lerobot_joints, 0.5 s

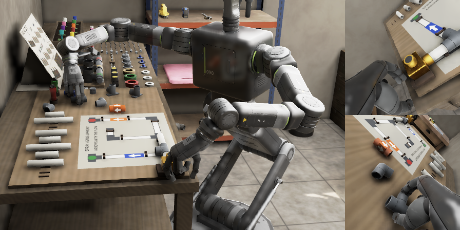R joints 106 81 -104 87 125 -66 -64, 451 -430 890, 0 1 -100, 47 88 0, 35, tips 16 21 124, 22 70 125, 7 72 125, -10 40 61, -21 40 55. L joints 77 48 -62 78 84 -64 -16, 614 270 886, 0 0 -100, -78 63 0, 44, tips 15 -17 124, 24 -76 125, 7 -76 125, -10 -40 66, -21 -39 60. Torso joints 226. Base. Camera 1534 1039 1571, -69 -61 -38, -67 74 2
{"right_j1.pos": 105.9, "right_j2.pos": 80.6, "right_j3.pos": -104.4, "right_j4.pos": 87.1, "right_j5.pos": 125.0, "right_j6.pos": -66.4, "right_j7.pos": -64.2, "right_grip.pos": 37, "right_thumb_x.pos": 15.7, "right_thumb_y.pos": 20.8, "right_thumb_z.pos": 124.0, "right_index_x.pos": 21.7, "right_index_y.pos": 69.8, "right_index_z.pos": 124.7, "right_middle_x.pos": 7.4, "right_middle_y.pos": 71.9, "right_middle_z.pos": 124.9, "right_ring_x.pos": -9.7, "right_ring_y.pos": 39.8, "right_ring_z.pos": 61.0, "right_little_x.pos": -20.7, "right_little_y.pos": 39.9, "right_little_z.pos": 54.8, "left_j1.pos": 76.7, "left_j2.pos": 48.4, "left_j3.pos": -62.0, "left_j4.pos": 77.7, "left_j5.pos": 83.8, "left_j6.pos": -63.9, "left_j7.pos": -15.7, "left_grip.pos": 46, "left_thumb_x.pos": 15.0, "left_thumb_y.pos": -17.1, "left_thumb_z.pos": 124.2, "left_index_x.pos": 23.6, "left_index_y.pos": -76.4, "left_index_z.pos": 125.2, "left_middle_x.pos": 6.7, "left_middle_y.pos": -76.1, "left_middle_z.pos": 125.1, "left_ring_x.pos": -9.8, "left_ring_y.pos": -40.0, "left_ring_z.pos": 66.3, "left_little_x.pos": -21.2, "left_little_y.pos": -39.2, "left_little_z.pos": 59.8, "t1.pos": 226.1, "forward.pos": 0.0, "left.pos": 0.0, "turn_left.pos": 0.0}

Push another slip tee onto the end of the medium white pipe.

{"right_j1.pos": 109.2, "right_j2.pos": 81.6, "right_j3.pos": -101.8, "right_j4.pos": 92.4, "right_j5.pos": 120.6, "right_j6.pos": -67.0, "right_j7.pos": -52.9, "right_grip.pos": 24, "right_thumb_x.pos": 14.4, "right_thumb_y.pos": 26.6, "right_thumb_z.pos": 123.0, "right_index_x.pos": 24.3, "right_index_y.pos": 70.0, "right_index_z.pos": 124.6, "right_middle_x.pos": 6.1, "right_middle_y.pos": 67.2, "right_middle_z.pos": 123.2, "right_ring_x.pos": -9.6, "right_ring_y.pos": 41.3, "right_ring_z.pos": 56.5, "right_little_x.pos": -21.1, "right_little_y.pos": 40.9, "right_little_z.pos": 51.6, "left_j1.pos": 76.7, "left_j2.pos": 48.4, "left_j3.pos": -62.0, "left_j4.pos": 77.8, "left_j5.pos": 83.8, "left_j6.pos": -63.9, "left_j7.pos": -15.6, "left_grip.pos": 46, "left_thumb_x.pos": 15.3, "left_thumb_y.pos": -17.8, "left_thumb_z.pos": 124.4, "left_index_x.pos": 23.9, "left_index_y.pos": -76.5, "left_index_z.pos": 125.1, "left_middle_x.pos": 6.7, "left_middle_y.pos": -76.1, "left_middle_z.pos": 125.0, "left_ring_x.pos": -9.9, "left_ring_y.pos": -40.4, "left_ring_z.pos": 66.2, "left_little_x.pos": -20.5, "left_little_y.pos": -38.7, "left_little_z.pos": 59.8, "t1.pos": 226.1, "forward.pos": 0.0, "left.pos": 0.1, "turn_left.pos": 0.0}
